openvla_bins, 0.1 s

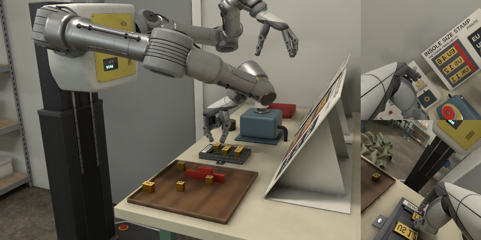R 117 60 1156, 4 96 28, -88 -10 47, 11, tips 15 31 134, 17 68 136, 7 49 67, -11 46 60. L 327 -234 1239, 4 96 28, -88 -10 46, 104, tips 9 10 133, 25 -112 135, 6 -113 135, -11 -113 131. Base. Camera 435, -4 -96 -28

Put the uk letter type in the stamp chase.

123 125 121 128 119 125 34 127 127 128 128 129 128 128 128 129 128 127 130 128 128 128 128 128 128 255 128 128 128 128 128 128 128 128 128 128 128 128 128 128 128
